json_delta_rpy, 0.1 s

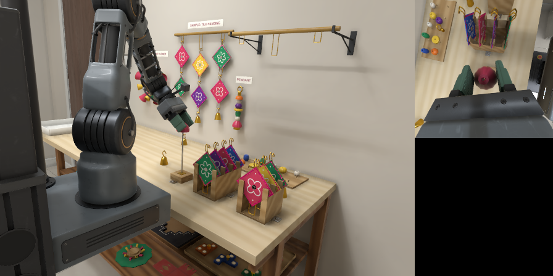R 393 91 210, 25 -63 -74, -94 -34 -2, 45. Base. Camera -228 -604 410, 71 66 -25, 69 -72 5

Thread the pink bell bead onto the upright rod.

{"arm": {"position": {"x": -0.1, "y": 0.3, "z": -2.7}, "grip": 0.37}}
